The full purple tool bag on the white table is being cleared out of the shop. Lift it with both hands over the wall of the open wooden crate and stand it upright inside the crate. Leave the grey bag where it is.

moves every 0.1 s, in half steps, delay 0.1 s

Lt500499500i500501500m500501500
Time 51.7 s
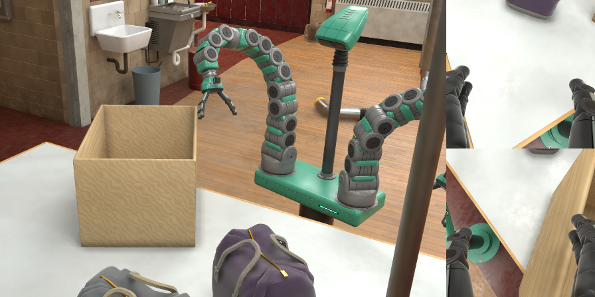C524 R502686752522580444410495457126t500425646i512574647m488574647e532630834 L676721630434569471447485583126t500575645i512426647m488426647e717658712

R503498488497500501500t500506500i500494500m500494500 L490498496501498503500t500494500i500506500m500506500
R510496466491498499500t500512500i500489500m500489500 L474494488503496507500t500488500i500512500m500512500
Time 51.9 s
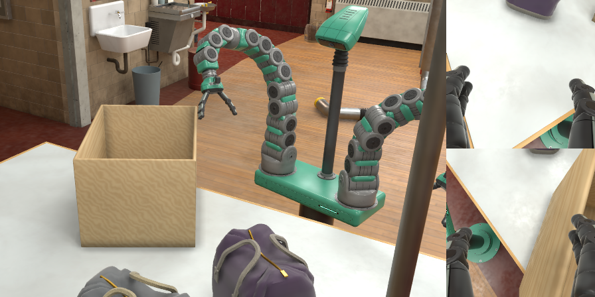C524 R502686751522580444410495457126t500426646i512572647m488572647e532630833 L675721630434569470446484583126t500573646i512428647m488428647e717658712

R516496441486498500500t500511500i500489500m500489500 L457490478507492511500t500488500i500512500m500512500
R520496423483496501500t500509499i500490499m500490499 L444488472510490514500t500490500i500511500m500511500
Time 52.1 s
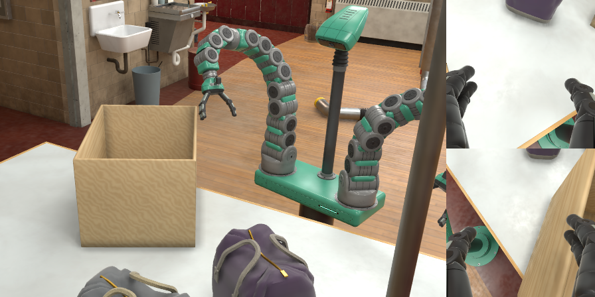C524 R503685745523577440410493456111t500435646i512564647m488564647e531631832 L671720628432567470445480581110t500564646i512437647m488437647e715658710

R523496411480496502500t500507500i500489500m500489500 L435486468511488516500t500493500i500511500m500511500
R527498401478496501500t500506500i500489500m500489500 L426484463511486516500t500495500i500511500m500511500
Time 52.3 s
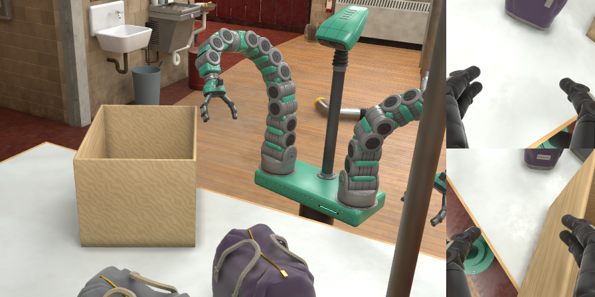C524 R505685735524573436411490455101t500440646i512558647m488558647e530632828 L664718625430565470443474578099t500559646i512443647m488443647e713658707

R527500394479498503500t500506500i500488500m500488500 L422484463513484517500t500495500i500511500m500511500
R527504394481498504500t500506500i500489500m500489500 L421482464514484516500t500494500i500511500m500511500
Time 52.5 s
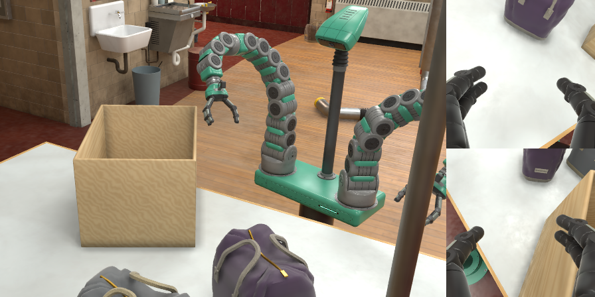C524 R508684724524569431412486455090t500443646i512551647m488551647e529634823 L656716621428562470441466573090t500557646i512450647m488450647e709657703

R525504393481498504500t500507500i500489500m500489500 L422482463514484516500t500493500i500511500m500511500
R525506393483498504500t500508500i500488500m500488500 L420482462514484516500t500492500i500512500m500512500
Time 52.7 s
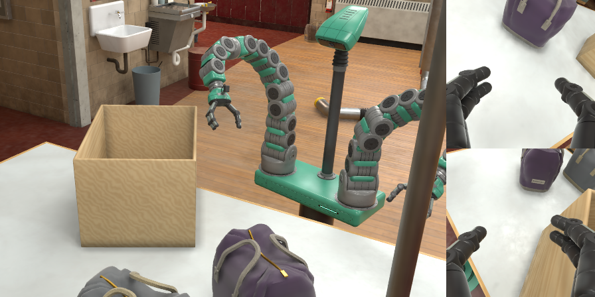C524 R510685715524566429413483455083t500446646i512546647m488546647e528634820 L649715618427561469439461569082t500554646i512455647m488455647e707657701

R525508393485498505500t500509500i500488500m500488500 L420484462515486514500t500491500i500512500m500512500
R522510391486500508500t500509500i500488500m500488500 L421484460515484514500t500491500i500512500m500512500
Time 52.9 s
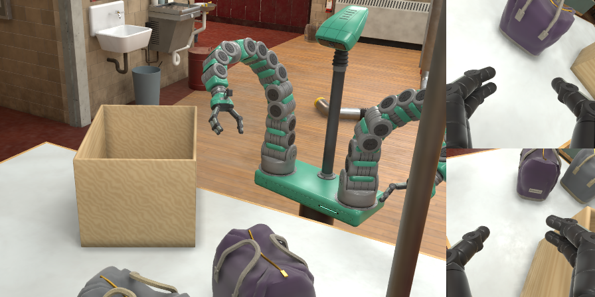C524 R512685704524563426413479455071t500451646i512539647m488539647e527636813 L641713614425558469438454563071t500549646i512461647m488461647e702656698

R523510392486500508500t500509500i500489500m500489500 L423484461516484512500t500491500i500510500m500510500
R524510390487500509500t500509500i500495500m500495500 L419484463516484512500t500491500i500506500m500506500
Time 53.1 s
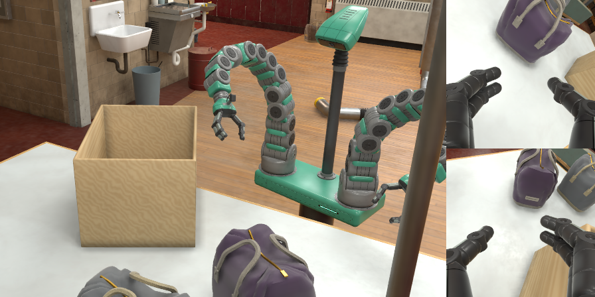C524 R515686689522559423415474455056t500458646i512531647m488531647e527638800 L630711609424557468436446555056t500542646i512470647m488470647e694655691

R525514393489500510500t500511500i500496500m500496500 L419486463516486512500t500489500i500504500m500504500
R525516393491502511500t500512500 L419486463516486512500t500488500
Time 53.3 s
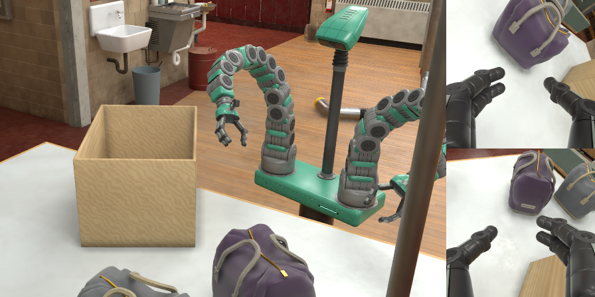C524 R517687678521558421416470456048t500463646i512528647m488528647e527639791 L622709605423556468436440548047t500537646i512472647m488472647e688654687

R527516394491502511500t500504499i500495499m500495499 L418484465516484512500t500496499i500505499m500505499
R526516391491502511500t500514496i500487497m500487497 L418484465516484512500t500486496i500512497m500512497
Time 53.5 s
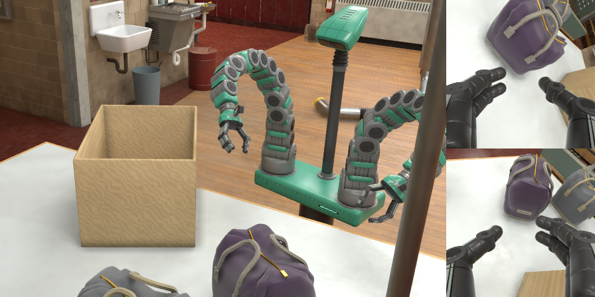C524 R519688670519557420417467456041t500469646i512527647m488527647e528640786 L615708602423555468436436543041t500531646i512473647m488473647e685653685

R525516393491502511500t500503499i500498499m500498499 L418486465515484510500t500496499i500502499m500502499
R527518394491502511500t500512498i500494499m500494499 L419488463517484511500t500499501i500496501m500496501
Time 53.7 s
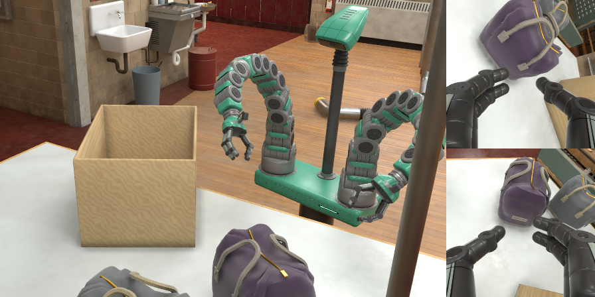C524 R521690658517556419418462457029t500474644i512521645m488521645e530642776 L606706599423554467437431535029t500526644i512479645m488479645e678653682

R525522393491502511500t500497502i500507502m500507502 L418488465516484512500
R525518393491502511500i500506501m500506501 L418486465515484514500t500502501i500496501m500496501
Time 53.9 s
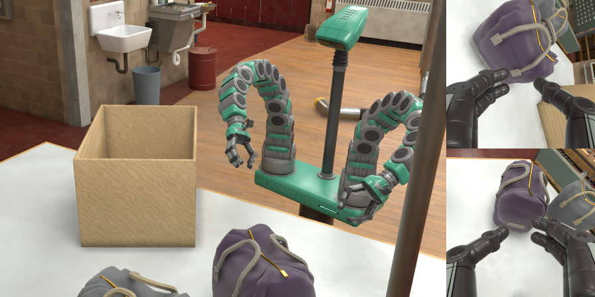C524 R524692644514554417420457458025t500478644i512521646m488521646e534647761 L595705594423553466438426525035t500527646i512475647m488475647e667652677

R528524392491502511500i500506501m500506501 L416486464516484512500
R529520393488502511500 L416488464516484512500
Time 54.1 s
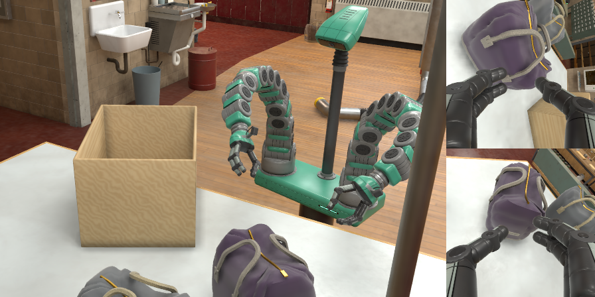C524 R526694636513553416421455459034t500474645i512525646m488525646e535649756 L589703592422552465439423519037t500528646i512474647m488474647e664652675

R527524394488502511500 L416490464515482514500
R527522394485502512500 L416490464513482513500
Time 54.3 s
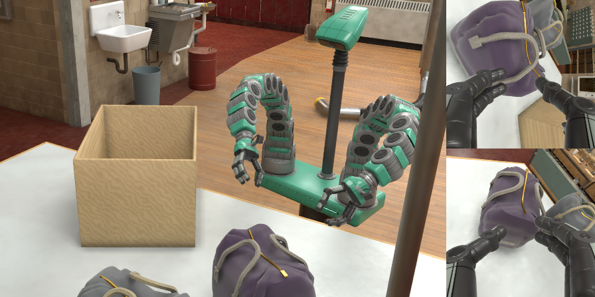C524 R529696624511551415423450460036t500473646i512526647m488526647e539653746 L580702588422552465442419511037t500528646i512474647m488474647e656653672

R525524400486502510500 L421492467513484513500
R524520413487502509500 L428494471513486513500
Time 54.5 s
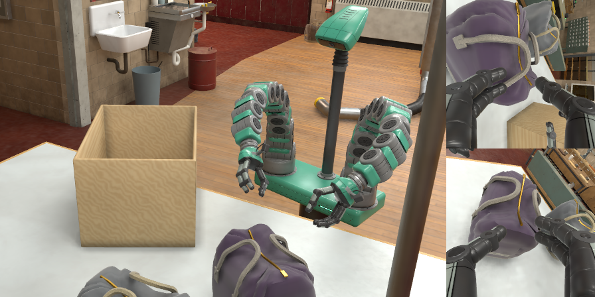C524 R532699611508548412425445463036t500473646i512526647m488526647e543662733 L569701583422550462446416501037t500528646i512474647m488474647e645654668

R521516428487500509500 L442496475510488511500
R516514444489500507500 L455496481506490509500
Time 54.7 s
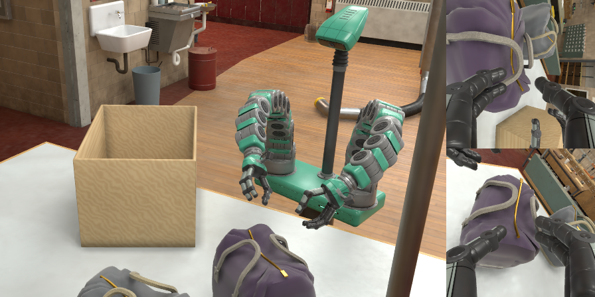C524 R533700605507546411426442465036t500473646i512526647m488526647e544665729 L563701581422549462448415496037t500528646i512474647m488474647e642655667

R510510466 L473496490504492505500
R506504487 L488500497
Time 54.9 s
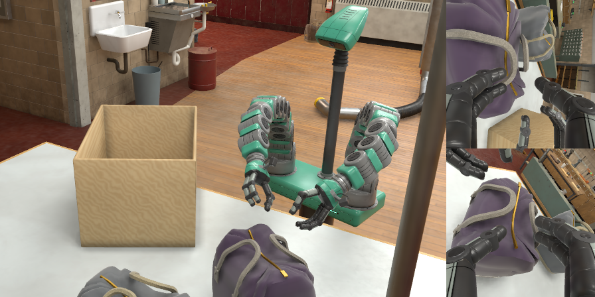C524 R535701599506543410428440466036t500473646i512526647m488526647e546670723 L559700580422548460451413492037t500528646i512474647m488474647e637656665

R502500497 L498500499
hold
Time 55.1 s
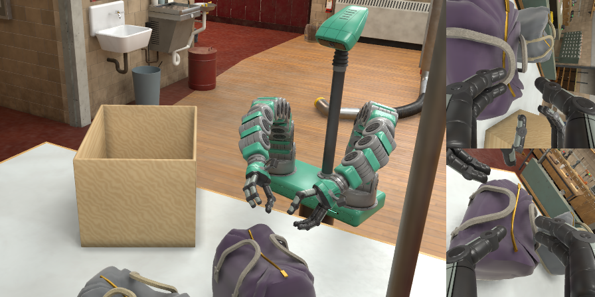C524 R535701598506543410428439467036t500473646i512526647m488526647e546671723 L558700579422548460451413492037t500528646i512474647m488474647e637656665

hold
L493512496
L480530490499502502500
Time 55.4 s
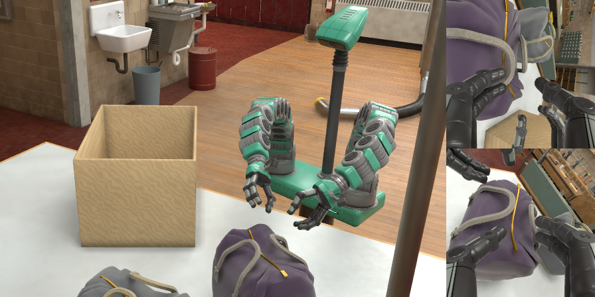C524 R535701598506542410428439467036t500473646i512526647m488526647e546671723 L558700579422548460451413492037t500528646i512474647m488474647e637656665

L466544483
L454550478500502500500
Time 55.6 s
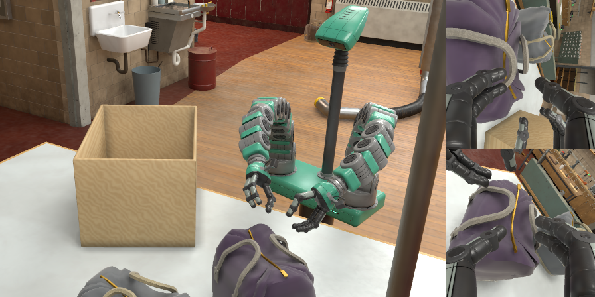C524 R535701598506542410428439467036t500473646i512526647m488526647e546671723 L557703578422548460451413492037t500528646i512474647m488474647e636658664

L450544478500502500500
L457530482
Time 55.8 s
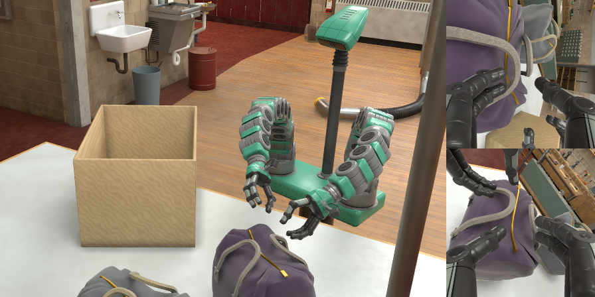C524 R535701598506542409428439467036t500473646i512526647m488526647e546671723 L552708576421548461451413492037t500528646i512474647m488474647e632663660

L466520486
L474516488500500500500
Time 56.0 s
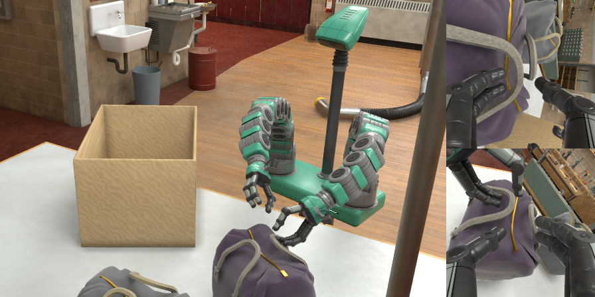C524 R535701598506542409428439467036t500473646i512526647m488526647e546671723 L546712574421548461451413493037t500528646i512474647m488474647e627667657

L480512490
L484508495
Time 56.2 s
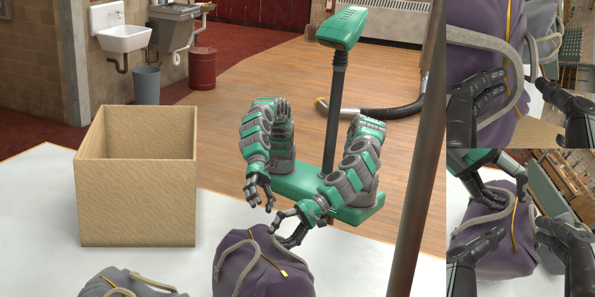C524 R535701598506542410428439467036t500473646i512526647m488526647e546671723 L544714573421548462451413493037t500528646i512474647m488474647e625669656

L489506498
hold
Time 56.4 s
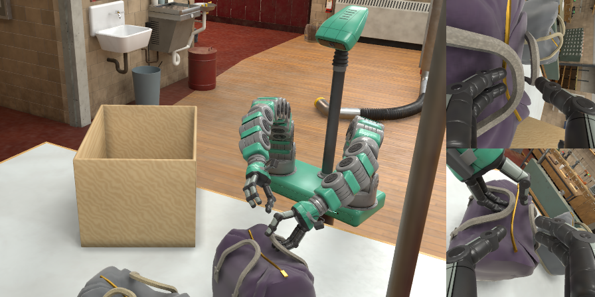C524 R535701598506542410428439467036t500473646i512526647m488526647e546671723 L542715572421548462451413493037t500528646i512474647m488474647e624669655

hold
Lt500499500i500501500m500501500
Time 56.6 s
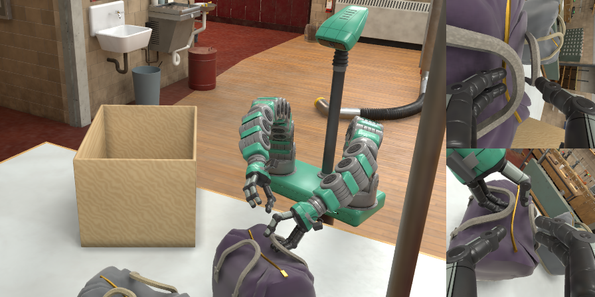C524 R535701598506542410428439467036t500473646i512526647m488526647e546671723 L542715572421548461451413493037t500528646i512474647m488474647e624669655

Lt500494500i500505500m500505500
hold
Lt500494500i500505500m500505500
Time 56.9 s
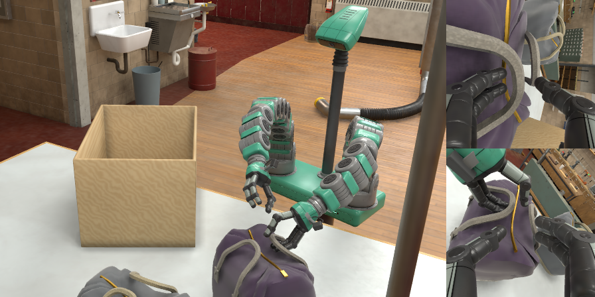C524 R535701598506542410428439467036t500473646i512526647m488526647e546671723 L542715572421548461451413493034t500526646i512475647m488475647e624669655

Lt500494500i500505500m500505500
Lt500494500i500505500m500505500
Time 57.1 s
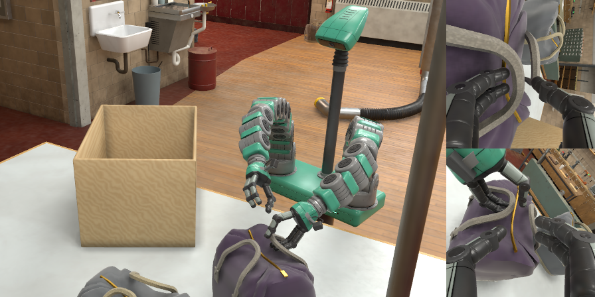C524 R535701598506542410428439467036t500473646i512526647m488526647e546671723 L542715572421548461451413493025t500521646i512479647m488479647e624669655

Lt500494500i500505500m500505500
Lt500494500i500506500m500506500
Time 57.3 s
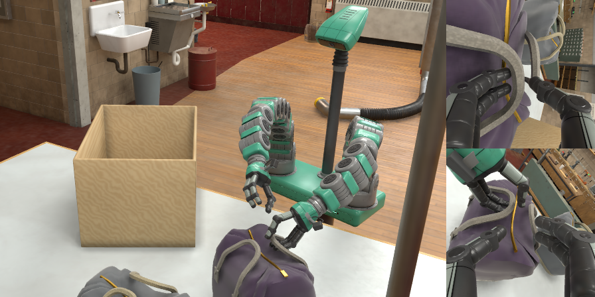C524 R535701598506542410428439467036t500473646i512526647m488526647e546671723 L542715572421548461451413493018t500517646i512482647m488482647e624669655

Lt500495500i500506500m500506500
Lt500494500i500501500m500506500
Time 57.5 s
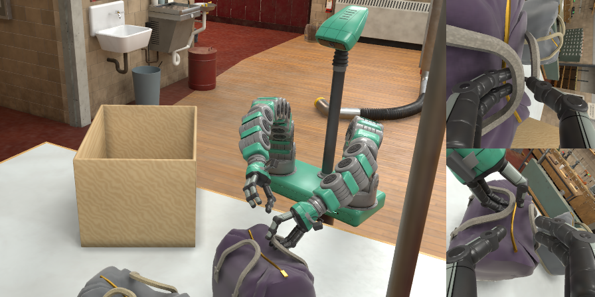C524 R535701598506542410428439467036t500473646i512526647m488526647e546671723 L542715572421548461451413493012t500514646i512484647m488485647e624669655

Lt500497500m500506500
Lt500498499i500504499m500502499
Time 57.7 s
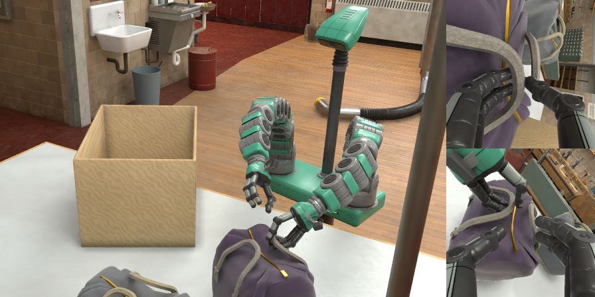C524 R535701598506542410428439467036t500473646i512526647m488526647e546671723 L542715572421548461451413493010t500513646i512484648m488487647e624669655

Lt500487493i500515495m500511495
Lt500476486i500523490m500519490
Lt500470480i500527486m500524487
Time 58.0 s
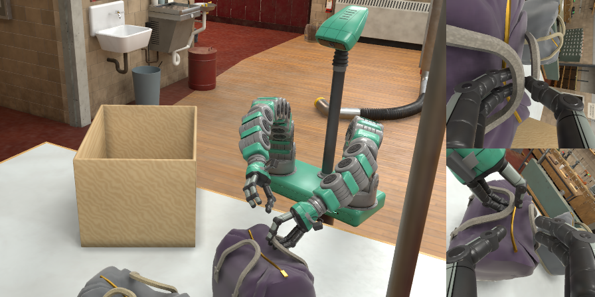C524 R535701598506542410428439467036t500473646i512526647m488526647e546671723 L542715572421548461451413493006t500511645i512486647m488489647e623669655

Lt500471481i500526487
Lt500472482
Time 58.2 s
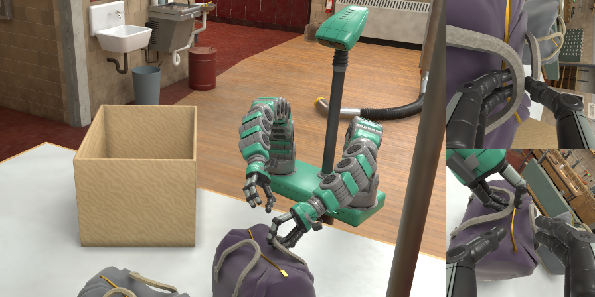C524 R535701598506542410428439467036t500473646i512526647m488526647e546671723 L541715572421548462451413493003t500509644i512487646m488490646e623670655

hold
Lt500473483m500521489
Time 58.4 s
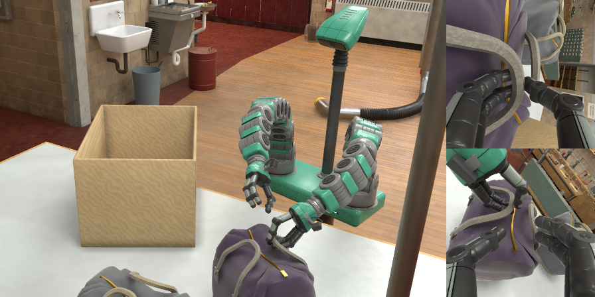C524 R535701598506542410428439467036t500473646i512526647m488526647e546671723 L541715572421548462451413493002t500508644i512488646m488491645e623670655

hold
L507492504
L506486509500498500500
L508482521500496500500
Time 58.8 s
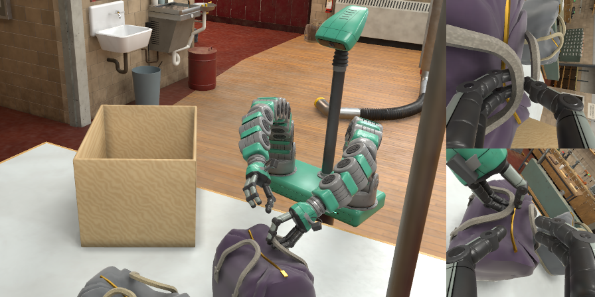C524 R535701598506542410428439467036t500473646i512526647m488526647e546671723 L541715572421548461451413492002t500508644i512487647m488490646e623669656

L511482535499494502500
L510482551499494502500
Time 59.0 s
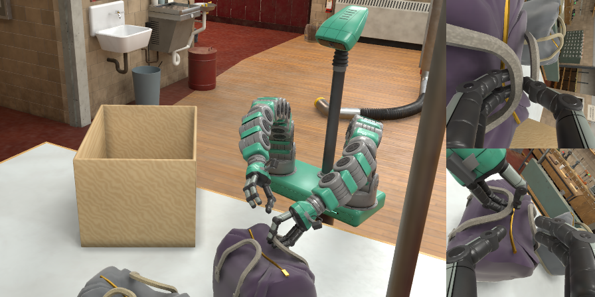C524 R535701598506542410428439467036t500473646i512526647m488526647e546671723 L542715574422548460451413491001t500507643i512486647m488490646e623668657

L510484563500492500500
L509488565499492497500
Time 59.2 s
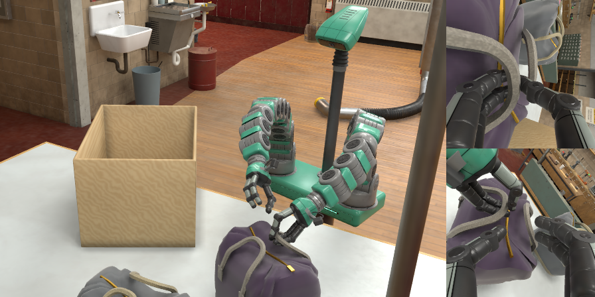C524 R535701598506542410428439467036t500473646i512526647m488526647e546671723 L543714580423547457453413490000t500501641i512487646m488490646e626664664

R502500501 L509492557499492497500t500481487m500523488
L506496544501494498500
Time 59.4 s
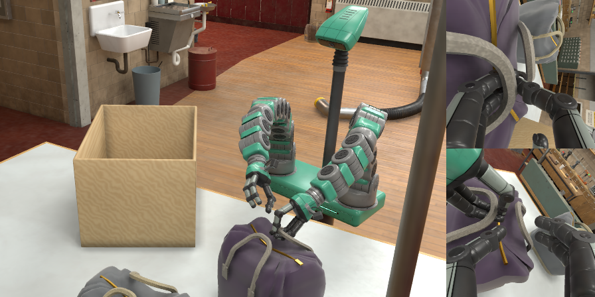C524 R535701598506542410428439467036t500473646i512526647m488526647e546671723 L544714584424547455452413489000t500496638i512491645m488493644e627662666

L502502534501496498500t500486491i500521490m500520490
L499502521
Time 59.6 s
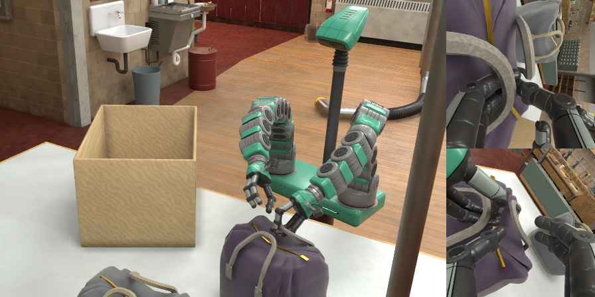C524 R535701598506542410428439467036t500473646i512526647m488526647e546671723 L545715587425547453453412488000t500496638i512493644m488494644e629660670

L498500515501500498500
Lt500485490
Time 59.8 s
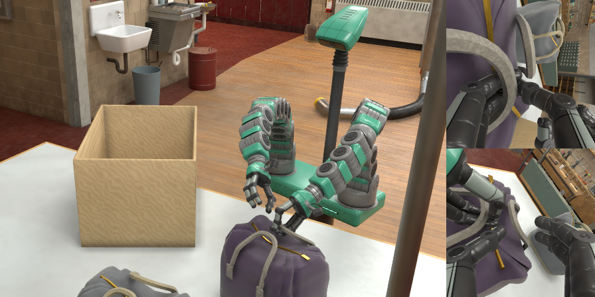C524 R535701598506542410428439467036t500473646i512526647m488526647e546671723 L545715588425547452453413488000t500496639i512494644m488496644e629660671

R500500500 Li500519491
Lt500485490i500518491
R498502499499498502500 Lt500493496i500509496m500509496
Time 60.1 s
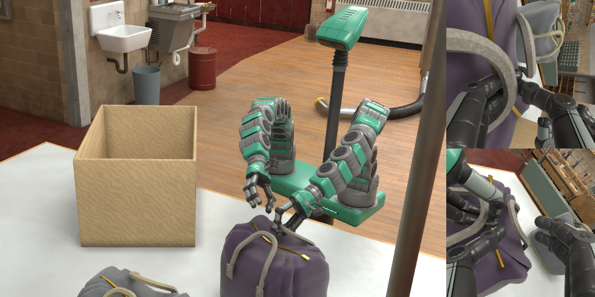C524 R535701598506542410428439467036t500473646i512526647m488526647e546671723 L545715588425547453453413488000t500497639i512494644m488496644e629660671

R500506496498496506500 L497498508t500500499i500500499m500500501
R501510491496494510500 L498500506t500501500i500499500m500499500
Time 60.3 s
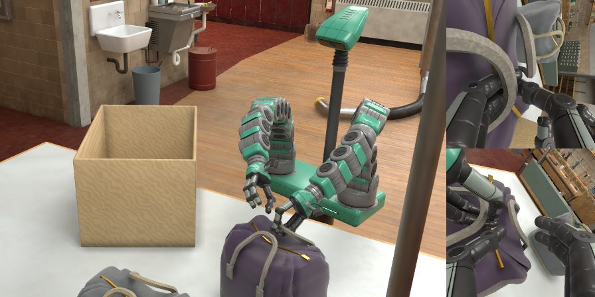C524 R535702598506542409429438466036t500473646i512526647m488526647e546671722 L545715588425547453453413488000t500497639i512493645m488495645e629660671

R500514488494492513500 L501500503t500502500i500499499m500499499
R500518486493490515500 L501500498501498498500t500502500i500499500m500499499
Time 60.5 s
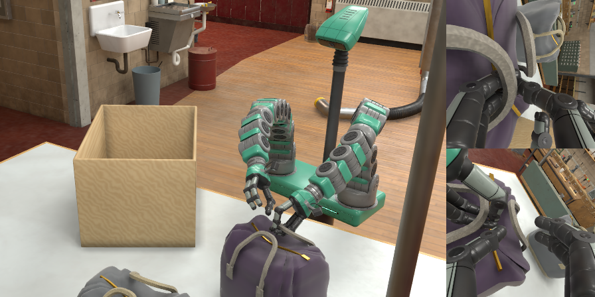C524 R535703597507541409432435466036t500473646i512526647m488526647e546672722 L545715589425547453453413488000t500498639i512492645m488494645e629660671

R501522484494488517500 L502500497501496498500t500503500i500498499m500497499
R503522481493486519500 L505502496503496499500t500515504i500489501m500490501
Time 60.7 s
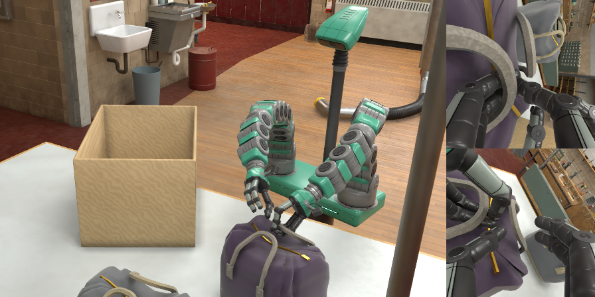C524 R535705595508539408439429464036t500473646i512526647m488526647e545676720 L545715588426548452452413487000t500499638i512491645m488493644e628659671

R502520478492486521500 L507504497502494501500t500524506i500482502m500483502
R502518475492486521500 L508504498502494501500t500524506m500484502
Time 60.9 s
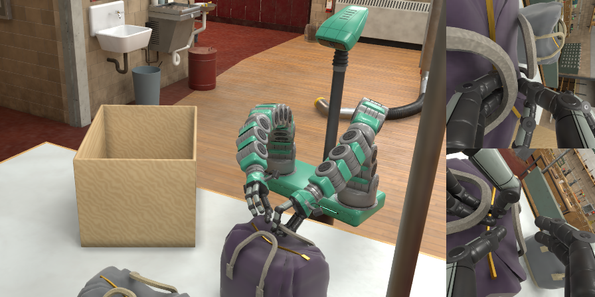C524 R536707593510538408445425463036t500473646i512526647m488526647e545677719 L545715588427548452453413485002t500506641i512486645m488488645e628659671

R502518475491486522500 L507502500503494499500t500516503i500491501m500489501
R505522473492488516500 L510500499503492499500
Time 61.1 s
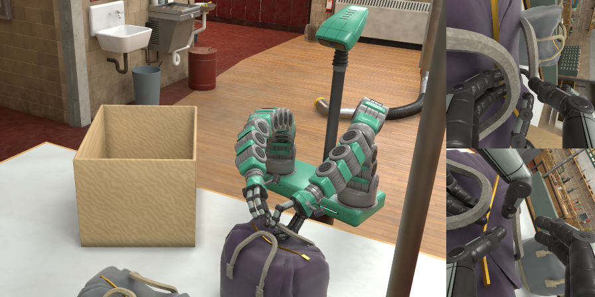C524 R536709590512536407455419463036t500473646i512526647m488526647e544683715 L546716588428548450453413483031t500523645i512475646m488476646e628659672

R505520470494492510500 L513500501503492499500t500504501m500497500
R504514472 L512498503503492499500
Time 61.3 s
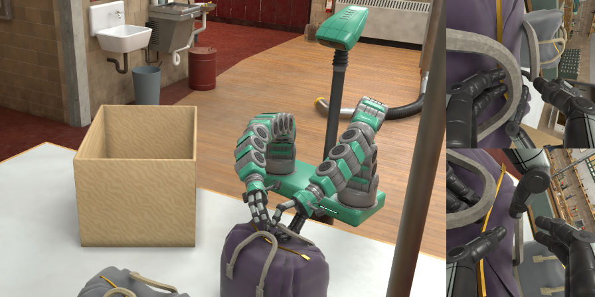C524 R536711587514535407459417463036t500473646i512526647m488526647e544686714 L547716588429548449454413482034t500526645i512474646m488475647e628658673

R505518473 L511496502503494499500
R503514473 L508496503503496499500
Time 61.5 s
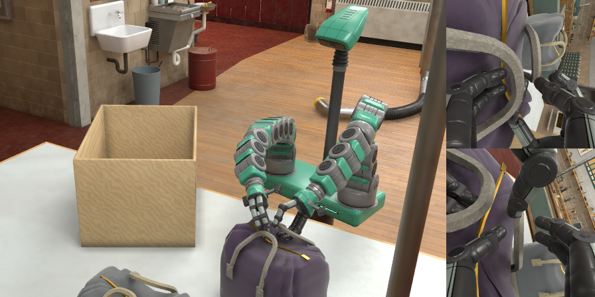C524 R537714584514535407460416463036t500473646i512526647m488526647e545692709 L549715588431549447454414479036t500527646i512474646m488474647e628657675

R503508476 L508498503
R505510482 L506498502500498500500
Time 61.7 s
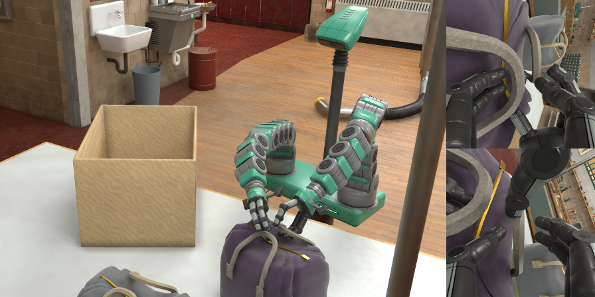C524 R537714582514535407460416463036t500473646i512526647m488526647e545694708 L549715588431550447454414478036t500527646i512474646m488474647e628657675

R505506484
R502504489
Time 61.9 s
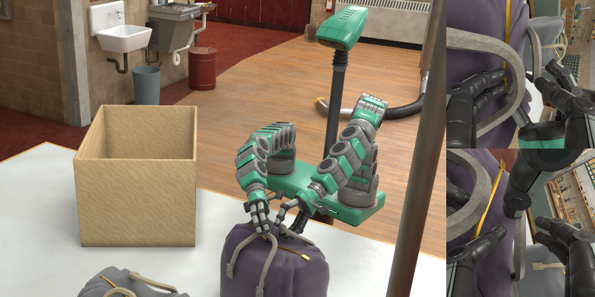C524 R537715580514534407460416463036t500473646i512526647m488526647e545697706 L550715588432550446455414478036t500527646i512474646m488474647e629656675

hold
hold
